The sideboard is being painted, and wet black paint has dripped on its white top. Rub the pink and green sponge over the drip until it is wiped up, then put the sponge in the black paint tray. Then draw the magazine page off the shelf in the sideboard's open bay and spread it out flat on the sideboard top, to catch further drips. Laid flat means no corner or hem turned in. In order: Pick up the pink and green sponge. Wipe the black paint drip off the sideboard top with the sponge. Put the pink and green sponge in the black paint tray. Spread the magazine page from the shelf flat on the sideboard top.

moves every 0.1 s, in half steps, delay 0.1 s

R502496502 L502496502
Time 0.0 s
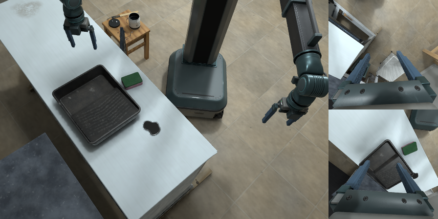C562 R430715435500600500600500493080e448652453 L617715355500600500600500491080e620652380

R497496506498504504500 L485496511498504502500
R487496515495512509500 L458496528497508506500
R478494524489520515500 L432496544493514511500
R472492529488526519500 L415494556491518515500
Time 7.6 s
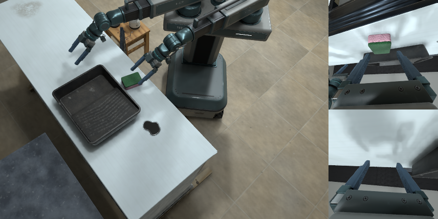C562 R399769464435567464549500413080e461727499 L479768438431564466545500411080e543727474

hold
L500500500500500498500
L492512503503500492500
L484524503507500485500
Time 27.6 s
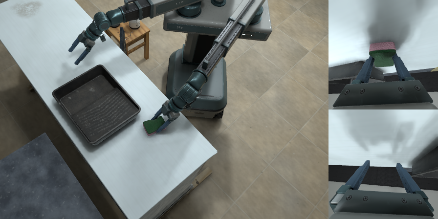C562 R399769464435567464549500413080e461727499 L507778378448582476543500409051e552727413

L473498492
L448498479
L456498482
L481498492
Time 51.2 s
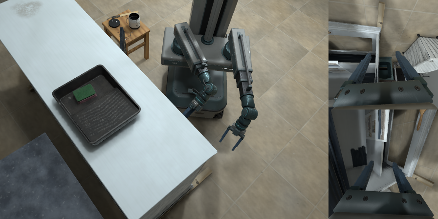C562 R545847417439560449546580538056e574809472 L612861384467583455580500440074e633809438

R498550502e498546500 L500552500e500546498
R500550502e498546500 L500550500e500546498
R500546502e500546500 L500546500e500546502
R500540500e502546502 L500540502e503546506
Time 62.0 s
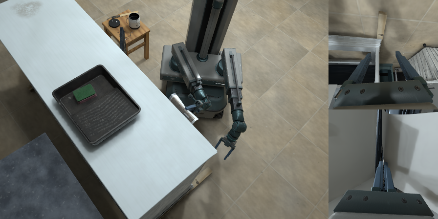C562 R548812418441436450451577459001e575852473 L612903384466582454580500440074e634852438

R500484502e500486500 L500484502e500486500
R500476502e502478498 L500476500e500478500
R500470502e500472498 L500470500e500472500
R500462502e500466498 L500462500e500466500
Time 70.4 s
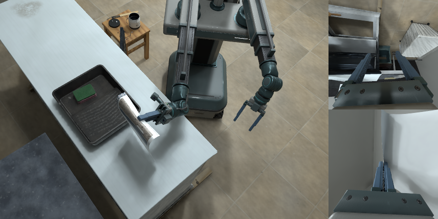C562 R489698343438441449454580462001e532734402 L612786384466582454580500440074e634734438

R425504422504500498500
R425506422504500496500
R427506426
R436504435502500496500
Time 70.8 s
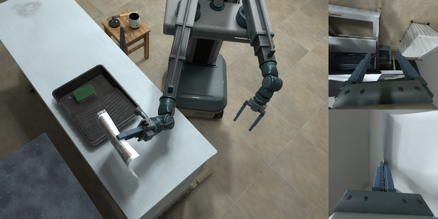C562 R474699326437443447457582464001e518734386 L612786384466582454580500440074e634734438

R450502452502500498500
R474500474
hold
R500496502
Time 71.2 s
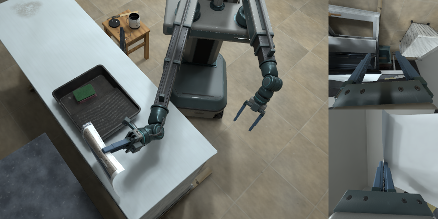C562 R465700316436445447458583465001e510734375 L612786384466582454580500440074e634734438

hold
hold
hold
hold
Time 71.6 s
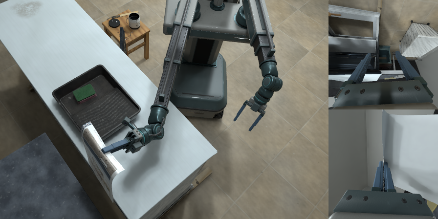C562 R465700317436445447458583465001e509734375 L612786384466582454580500440074e634734438

hold
hold
hold
R515510515505500493500
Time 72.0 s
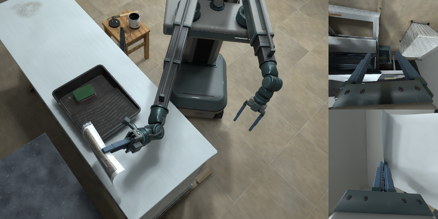C562 R465700317436445447458583465001e509734375 L612786384466582454580500440074e634734438

R533526527509500487500
R548540540515500483500
R554550545518500478500
R557554549518500476500
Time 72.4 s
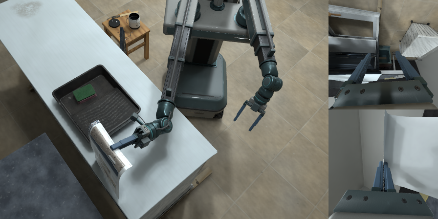C562 R473709324430458442468591473001e520734385 L612786384466582454580500440074e634734438

R559556549518500476500
R556560547520500476500
R554562545520500476500
R554564545520500476500
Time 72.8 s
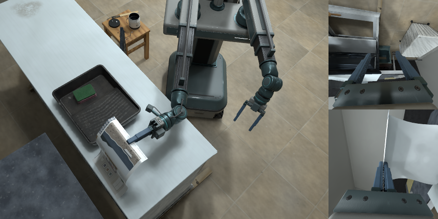C562 R485721333425478437483598486001e533734398 L612786384466582454580500440074e634734438

R554566545520500476500
R554568545520500474500
R552570544520500474500
R552570544522500474500
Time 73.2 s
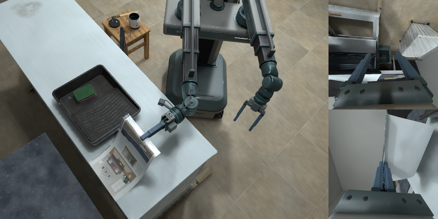C562 R495734342423498436499600499001e542734406 L612786384466582454580500440074e634734438

R552570546522500474500
R552570546522500474500
R550570544522500474500
R546566540520500474500
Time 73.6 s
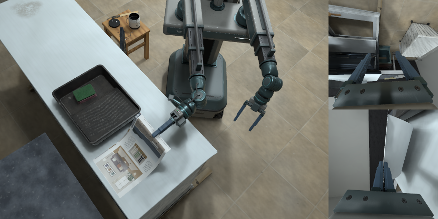C562 R506748351425522437517598514001e550734415 L612786384466582454580500440074e634734438

R541562536520500474500
R541562534520500476500
R543560534520500476500
R543560536520500474500
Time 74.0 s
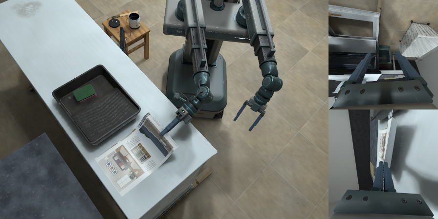C562 R515762358431543442533590528001e555734420 L612786384466582454580500440074e634734438

R541558536520500474516
R537548533518500478500
R528536526515500483500
R517520515509500489500
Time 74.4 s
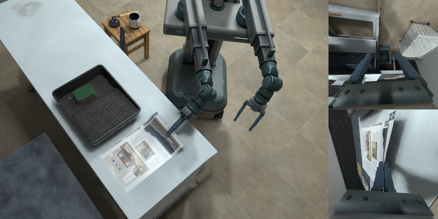C562 R523773365440561449547579539001e558734422 L612786384466582454580500440074e634734438

R505506506
R500500502
hold
hold
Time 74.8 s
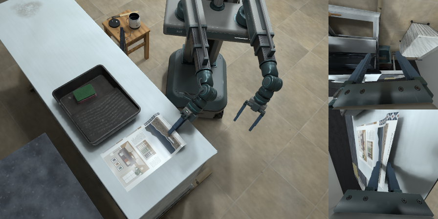C562 R524775367442564451549576542017e558734423 L612786384466582454580500440074e634734438

hold
hold
hold
R498496502
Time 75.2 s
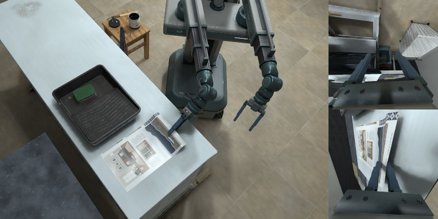C562 R524775367442564451549576542017e558734423 L612786384466582454580500440074e634734438

hold
hold
R500496502
hold
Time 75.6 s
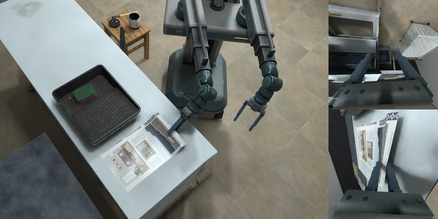C562 R524775367441564451549577542017e558734423 L612786384466582454580500440074e634734438

R502496504
R513496513
R526496522
R537494533498500500500
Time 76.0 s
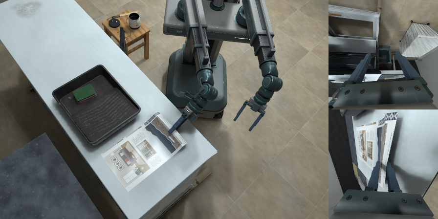C562 R526775368441564451549577542017e559734424 L612786384466582454580500440074e634734438

R546492538498500502500
R554486545497500506500
R561476549493500511540
R565464556487500515540
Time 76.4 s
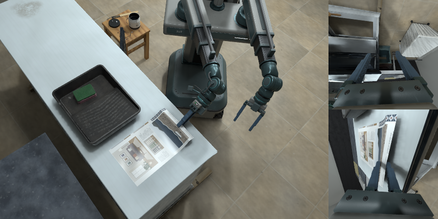C562 R538772378439560449546580539017e570734435 L612786384466582454580500440074e634734438

R567456558485500517540
R559458551485500515540
R546466538489500513540
R526480522495500507540
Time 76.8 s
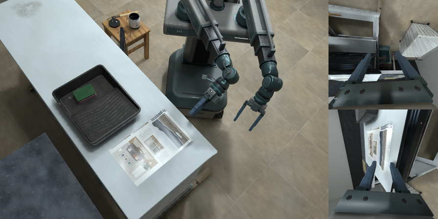C562 R549765387434549444537587532047e581734445 L612786384466582454580500440074e634734438

hold
hold
hold
hold
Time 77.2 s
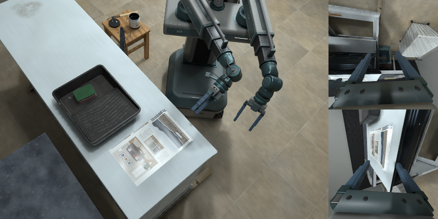C562 R551764389433547443536588530080e584734448 L612786384466582454580500440074e634734438

hold
hold
hold
hold
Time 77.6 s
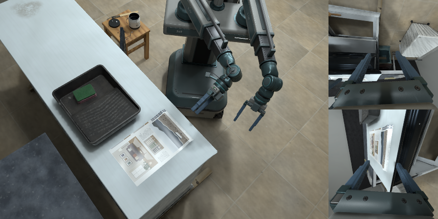C562 R551764389433547443536588530080e584734448 L612786384466582454580500440074e634734438

hold
hold
hold
hold
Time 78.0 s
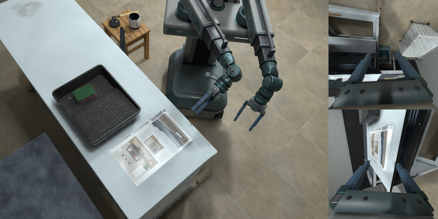C562 R551764389433547443536588530080e584734448 L612786384466582454580500440074e634734438

done
